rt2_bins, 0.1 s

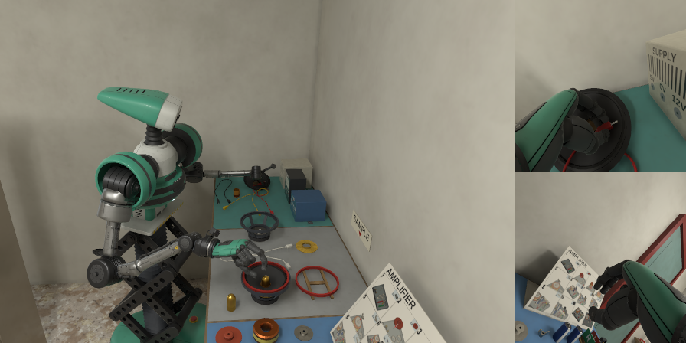R 534 -321 237, 76 -17 -63, 65 7 76, 29, tips 15 25 124, 23 68 125, 6 69 126, -10 40 66, -21 39 59. L 288 710 40, 16 47 -87, 53 -78 -32, 7, tips 15 -35 123, 24 -58 126, 7 -58 125, -10 -42 57, -22 -42 51. Base. Camera 731 -1119 886, -23 89 -38, 97 26 2

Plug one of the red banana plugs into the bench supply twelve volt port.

0 128 128 128 128 128 128 178 128 128 128 128 128 128 128 128 128 128 128 128 128 128 128 128 125 133 128 128 128 255 128 128 128 128 128 128 128 128 128 128 128 128 128 128 128 128 128 128
